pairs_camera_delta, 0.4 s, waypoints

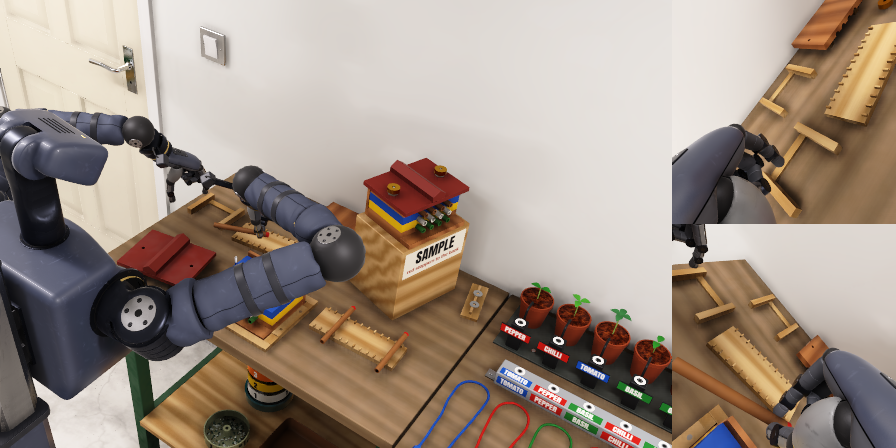R -168 13 1623, -7 79 61, 27 -57 78, 0, tips 15 35 124, 16 56 126, 7 45 65, -10 42 57, -22 41 52. L -369 -77 1806, -6 79 61, -86 26 -44, 48, tips 15 -4 124, 15 -89 125, 7 -44 74, -10 -40 66, -21 -39 60. Base. Camera 1153, 7 -79 -61

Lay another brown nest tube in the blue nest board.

R: position x=+5 y=+21 z=-21 rotation rx=+2.6 ry=-29.1 rz=-22.3 grip=-1 thumb thumb_x=+0 thumb_y=+8 thumb_z=-2 index index_x=+1 index_y=-7 index_z=-2 ring ring_x=+0 ring_y=+0 ring_z=+0 little little_x=+0 little_y=+0 little_z=+0 | L: position x=+0 y=+0 z=+0 thumb thumb_x=+0 thumb_y=+0 thumb_z=+0 index index_x=+0 index_y=+0 index_z=-1 middle middle_x=+0 middle_y=+0 middle_z=+0 ring ring_x=+0 ring_y=+0 ring_z=+0 little little_x=+0 little_y=+0 little_z=+0 | base forward=+0 left=+0 turn_left=+0.0
